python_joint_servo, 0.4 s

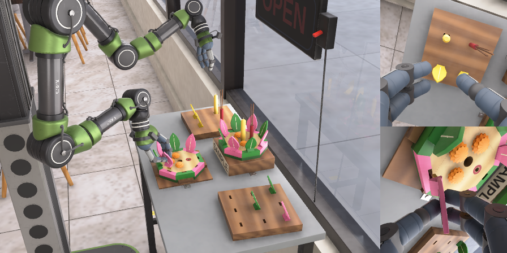R joints -38 -20 118 -20 -109 -2, 355 -101 110, 54 6 -84, 61 66 43, 0, tips 0 -10 145, 12 8 146, -12 7 146. L joints 15 25 92 41 -107 102, 621 294 264, 10 5 -99, 22 -98 -2, 28, tips 0 23 146, 12 -22 147, -12 -22 147. Torso joints 767. Base. Camera 159 -1405 986, 19 85 -50, 97 -24 -4
right.servo_j([-0.667, -0.357, 2.052, -0.340, -1.911, -0.040])
right.gripper.move(0.000)
right.move_thumb(0.000, -0.010, 0.145)
right.move_index(0.012, 0.008, 0.146)
right.move_middle(-0.012, 0.007, 0.146)
left.servo_j([0.256, 0.444, 1.600, 0.717, -1.871, 1.775])
left.gripper.move(0.028)
left.move_thumb(0.000, 0.023, 0.146)
left.move_index(0.012, -0.022, 0.147)
left.move_middle(-0.012, -0.022, 0.147)
torso.move(0.767)
base.move(0.000, 0.000, 0.000)

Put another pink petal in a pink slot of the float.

right.servo_j([-0.663, -0.353, 2.041, -0.339, -1.905, -0.056])
right.move_thumb(0.000, 0.000, 0.141)
right.move_index(0.012, 0.000, 0.143)
right.move_middle(-0.012, -0.001, 0.143)
left.move_index(0.012, -0.022, 0.146)
left.move_middle(-0.012, -0.022, 0.146)
